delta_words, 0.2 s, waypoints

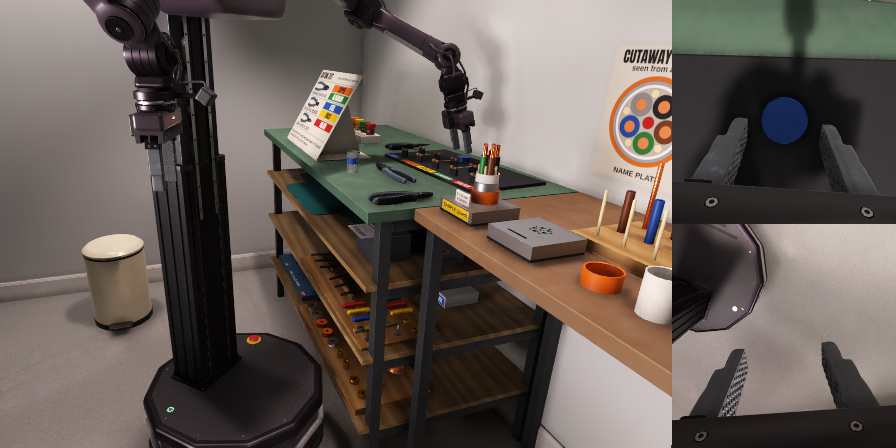R -298 218 798, 0 100 0, 4 0 -100, 58. L 408 284 1473, 27 96 9, 33 0 -94, 56. Base. Camera 1187, 1 35 94, 100 -2 0

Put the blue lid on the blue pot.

R left 1 L right 6 down 17 away 2 tipaway 0 B500500500
